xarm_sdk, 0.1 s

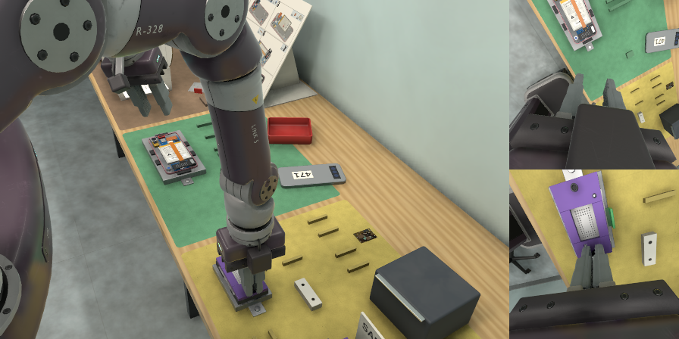R 409 -27 45, 2 1 -100, 100 -7 2, 6. L 363 295 222, 30 11 -95, 79 -58 19, 33. Base. Camera 185 -504 674, 35 72 -60, 90 -43 0
right.set_servo_cartesian([409.2, -27.1, 44.6, 178.8, -0.7, 86.1])
right.set_gripper_position(57)
left.set_servo_cartesian([362.7, 294.7, 222.2, 168.9, -15.1, 56.6])
left.set_gripper_position(298)
base.move(0.0, 0.0, 0.0)

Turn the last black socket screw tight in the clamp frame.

right.set_servo_cartesian([408.5, -27.1, 44.8, 179.2, -1.1, 57.2])
right.set_gripper_position(3)
left.set_servo_cartesian([362.2, 294.5, 222.4, 168.9, -15.2, 56.6])
